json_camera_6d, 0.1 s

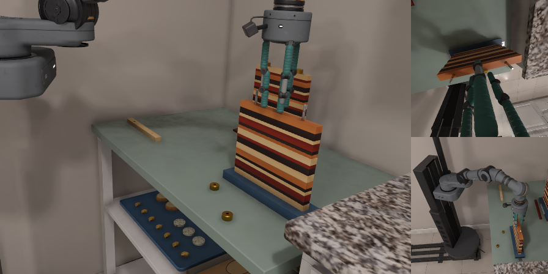R 163 -79 833, -5 94 33, 91 19 -38, 43. Base. Camera 442, 5 -94 -34
{"arm": {"position": [0.163, -0.079, 0.833], "rotation": [0.419, -0.281, 0.863, 0.906, 0.186, -0.379], "gripper": 0.043}, "base": [0.000, 0.000, 0.000]}

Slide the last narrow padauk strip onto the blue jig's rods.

{"arm": {"position": [0.166, -0.125, 0.828], "rotation": [0.419, -0.284, 0.862, 0.906, 0.186, -0.379], "gripper": 0.043}, "base": [0.000, 0.000, 0.000]}
